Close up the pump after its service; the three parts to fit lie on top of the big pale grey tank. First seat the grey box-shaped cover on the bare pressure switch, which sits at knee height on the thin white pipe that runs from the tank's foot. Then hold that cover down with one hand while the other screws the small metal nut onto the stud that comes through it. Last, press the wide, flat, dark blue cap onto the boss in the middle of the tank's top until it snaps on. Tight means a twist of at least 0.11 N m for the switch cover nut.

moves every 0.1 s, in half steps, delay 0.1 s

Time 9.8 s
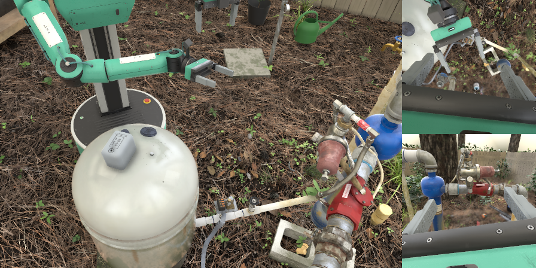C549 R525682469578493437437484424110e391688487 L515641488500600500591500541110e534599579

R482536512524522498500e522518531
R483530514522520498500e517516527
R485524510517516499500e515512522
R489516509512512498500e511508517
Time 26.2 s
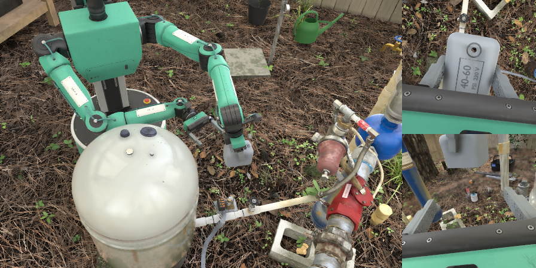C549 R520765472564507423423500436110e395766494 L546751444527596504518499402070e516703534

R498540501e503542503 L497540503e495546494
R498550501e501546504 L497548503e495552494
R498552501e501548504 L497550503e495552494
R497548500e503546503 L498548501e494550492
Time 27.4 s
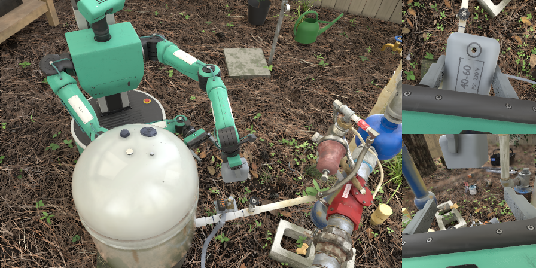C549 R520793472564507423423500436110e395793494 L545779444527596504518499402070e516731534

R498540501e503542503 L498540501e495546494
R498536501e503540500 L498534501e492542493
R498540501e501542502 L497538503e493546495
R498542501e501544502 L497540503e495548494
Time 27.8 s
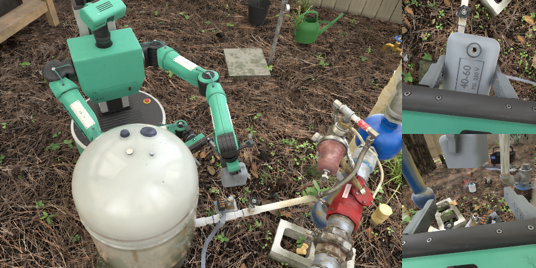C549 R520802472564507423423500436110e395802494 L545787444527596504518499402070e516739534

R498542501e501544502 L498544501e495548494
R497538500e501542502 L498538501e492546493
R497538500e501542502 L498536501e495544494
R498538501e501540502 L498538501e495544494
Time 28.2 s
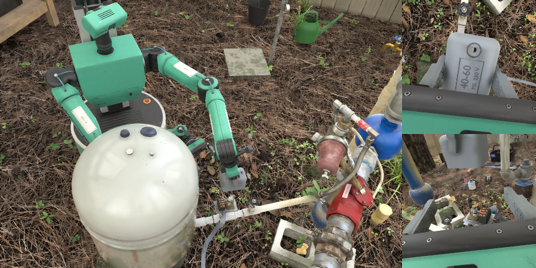C549 R520811472564507423423500436110e395811494 L545796444527596504518499402070e516748534

R498536501e503540500 L498536501e495544494
R498536501e503540500 L497536503e495546494
R499538498e501542502 L497536503e495546494
R500540500e503542503 L498540501e495544494
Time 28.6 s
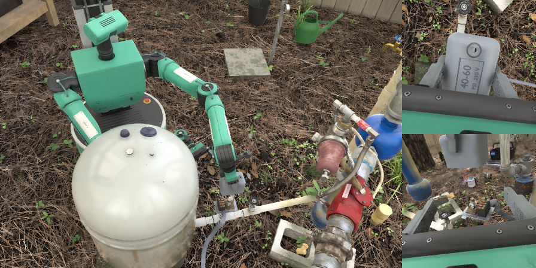C549 R520819472564507423423500436110e395819494 L545805444527596504518499402070e516757534

R498538501e501542502 L498538501e495544494
R498538501e501542502 L498536501e495544494
R497534500e503540500 L498534501e493542495
R498528501e503538500 L498528501e493540495
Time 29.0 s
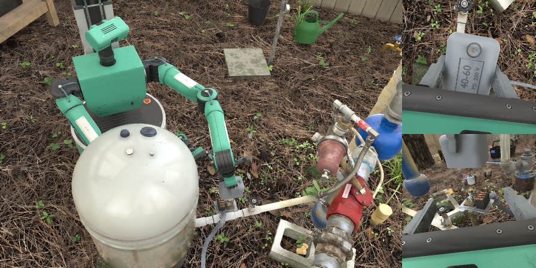C549 R520828472564507423423500436110e395828494 L545813444527596504518499402070e516765534

R498518501e503528500 L498518501e493530495
R500508500e503514500 L498506501e493518495
hold
hold
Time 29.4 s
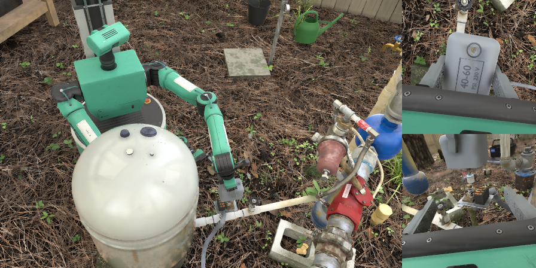C549 R520830472564507423423500436110e395831494 L545816444527596504518499402070e516769534

hold
L497518503
L495538504503500500500
L497560503
L498568501
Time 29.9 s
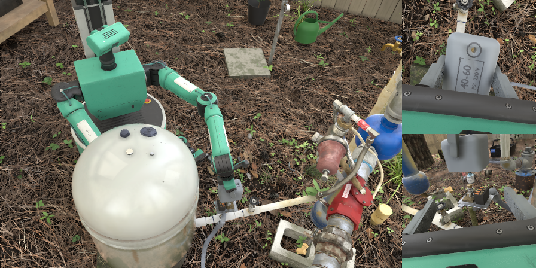C549 R520831472564507424423500436110e395831494 L545821444526596505518500402070e516772534

L500572503
L498568501
L497558500
L497544500
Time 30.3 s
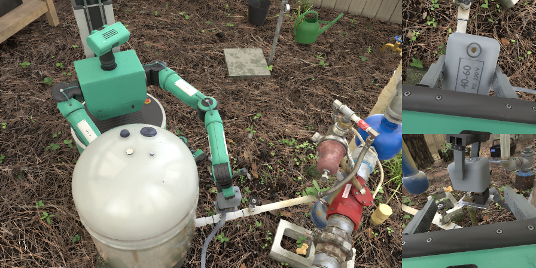C549 R520831472564507424423500436110e395831494 L545836444526596505518501402070e517780534

L498522501
hold
hold
R498498501 L498496501
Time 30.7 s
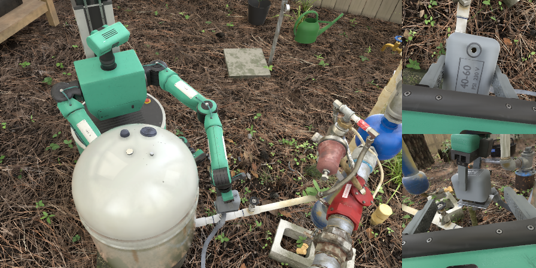C549 R520831472564507424423500436110e395831494 L545841444526596505518500402070e517781534

hold
hold
L501496502
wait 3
L494502502
L488506504
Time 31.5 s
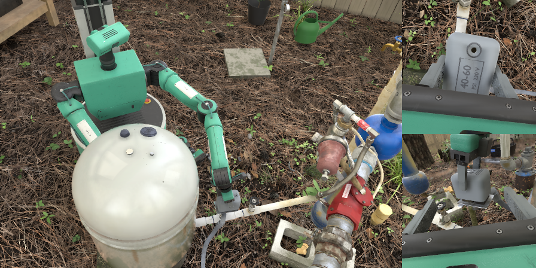C549 R520831472564507424423500436110e395831494 L545841444526596505518500402070e517781534

hold
hold
hold
L497502500
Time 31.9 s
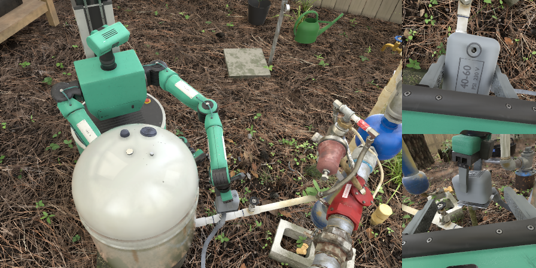C549 R520831472564507424423500436110e395831494 L544842445526596505518500402070e518782535

L497506500
L497508500
L498508501
L498510501
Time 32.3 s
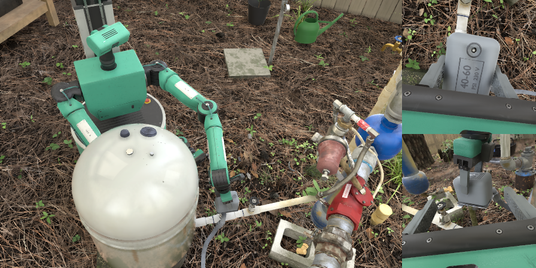C549 R520831472564507423423500436110e395831494 L544844445526596505518500402070e517783534

L498510501
L498506501
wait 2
L498514501
L498520501
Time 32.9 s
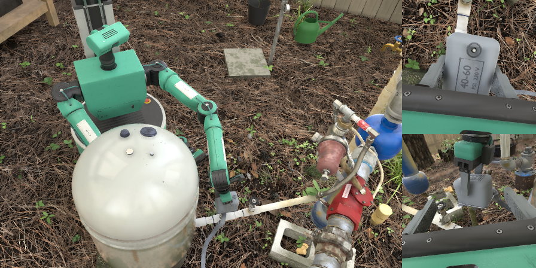C549 R520831473564507424423500436110e395831494 L544845445526596505518501402070e517783534

L498526501
L500530500
hold
hold
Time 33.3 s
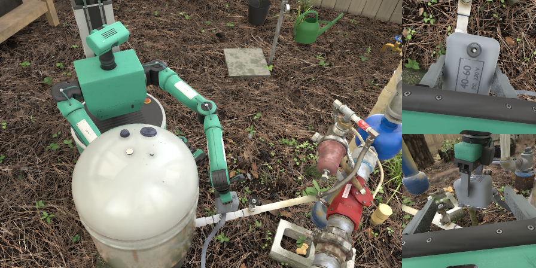C549 R520830473564507424423500436110e395831494 L544845445526596505518500402070e517784534

L498520501
L498512501
L498506501
L498500501
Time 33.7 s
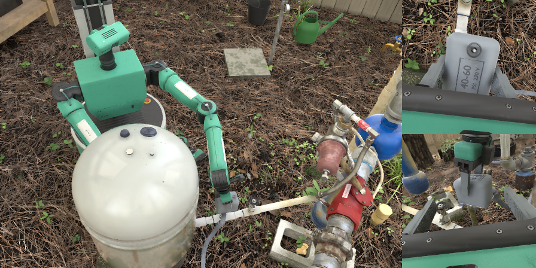C549 R520831472564507424423500436110e395831494 L544845445526596505518500402069e517783534

L498496501
L498494501
hold
hold
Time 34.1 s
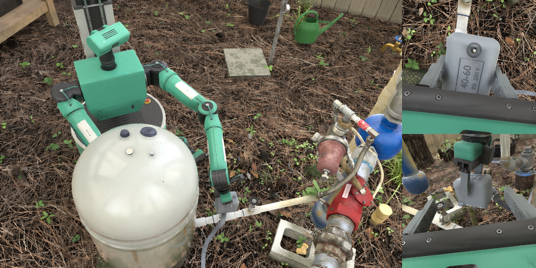C549 R520831472564507423423500436110e395831494 L544845445526596505518500402069e518783535

L498494501499500498519
hold
hold
hold
L500492500
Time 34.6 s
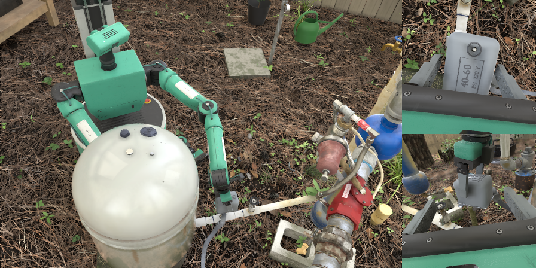C549 R520831472564507423423500436110e395831494 L544845445527596505518500402088e518783535

L500480500
L498460501
L498444501
L500442503
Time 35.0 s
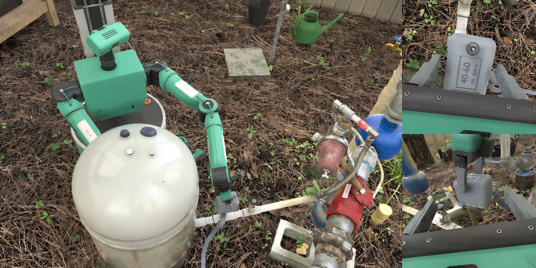C549 R520831473564507424423500436110e395831494 L544838445527596504518500402088e518779535

L500454503
L500472503
hold
hold
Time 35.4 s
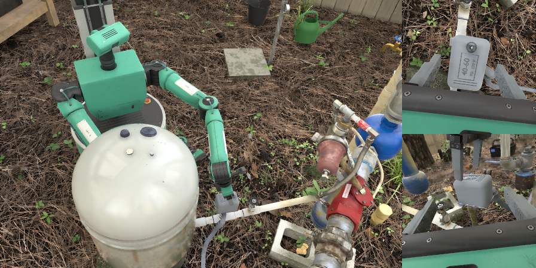C549 R520831472564507424423500436110e395831494 L544831445527596505518500402088e518776535

hold
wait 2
R498492501e501494502 L498492501e492496493
R498480501e501484502 L498480501e492486493
R498468501e501472502 L497466500500500500500e492474493
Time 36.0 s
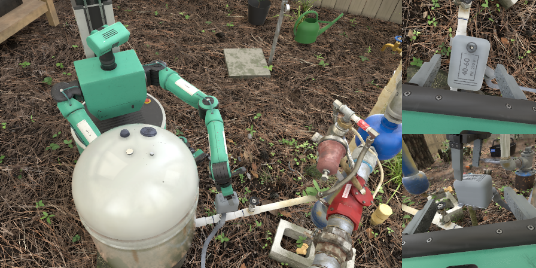C549 R520830473564507423423500436110e395830494 L544831445527596505518500402088e518775535

R497458500e501462502 L498458501e495466494
R497450500e501454502 L498450501e495458494
R500440500e503450500 L498442501e496452495
R500442500e503450500 L498442501e493452495
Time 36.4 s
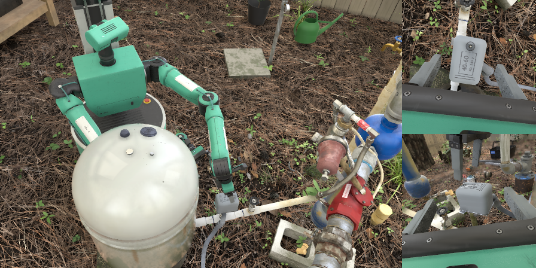C549 R520821472564507423423500436110e395821494 L544822445527596505518500402088e518765535

R498450501e503454500 L498448501e496456495
R498456501e501456502 L498454501e496460495
R498454501e501456502 L498454501e496460495
R498452501e501456502 L498452501e495460494
